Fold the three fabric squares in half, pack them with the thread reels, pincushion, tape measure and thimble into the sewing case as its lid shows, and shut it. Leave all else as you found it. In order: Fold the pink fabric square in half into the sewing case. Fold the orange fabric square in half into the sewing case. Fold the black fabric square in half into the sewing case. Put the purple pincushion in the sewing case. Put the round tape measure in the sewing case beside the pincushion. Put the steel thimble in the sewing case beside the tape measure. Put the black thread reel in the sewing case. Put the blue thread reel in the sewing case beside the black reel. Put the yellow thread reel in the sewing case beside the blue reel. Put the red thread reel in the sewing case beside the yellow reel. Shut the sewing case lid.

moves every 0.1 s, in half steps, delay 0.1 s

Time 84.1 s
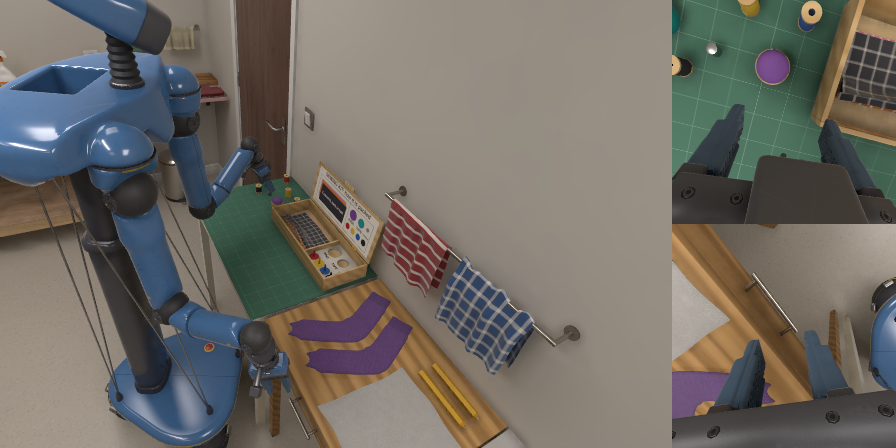C537 R483752397526597501404526497040e402720435 L443739631528594520558500418075e391721558

hold
L502506504500494500500
L505512508500488500500
L509520511498482500500
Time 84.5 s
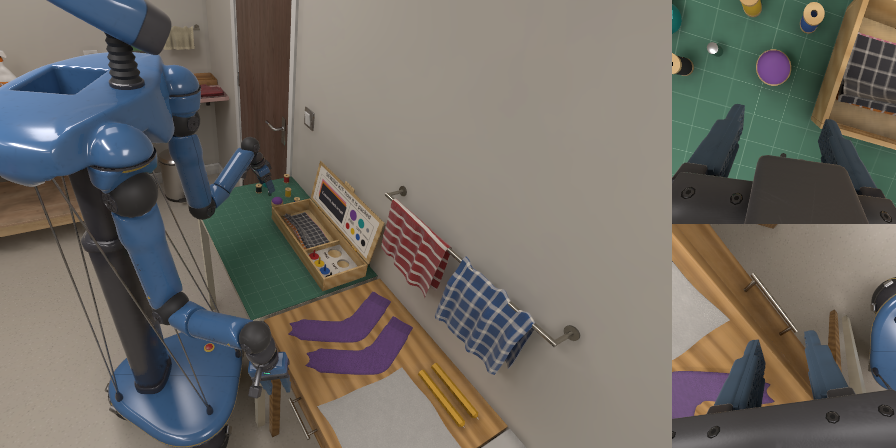C537 R483752397526597501404526497040e402720435 L443740631527594521560500420075e391721558

L511524515498476502500
L514526517498472502500
L516528519498472500500
L514530519498470500500
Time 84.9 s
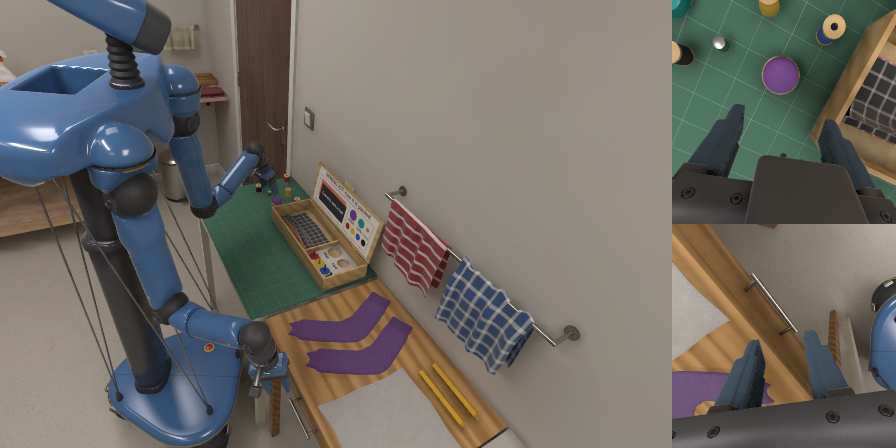C537 R483752397526597501404526497040e402720435 L446745635522595524574500433075e392721559

L514528517498470502500
L514528517498472502500
L514528517498472500500
L514528517498472500500
